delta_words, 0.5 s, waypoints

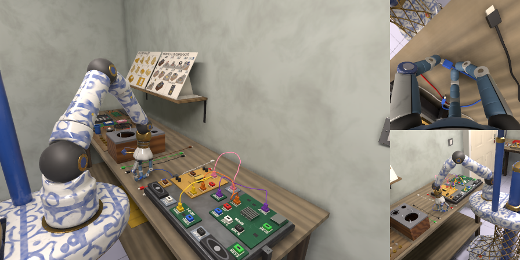R -245 572 951, -6 99 -11, 46 12 88, 23, tips 0 -40 147, 8 5 147, -9 5 147. Base. Camera 588, 1 33 95, 100 -2 0

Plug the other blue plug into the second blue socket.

R left 3 up 2 near 2 tipnear 5 tipleft 3 close 17t500500500i495499499m510497496 B500500500
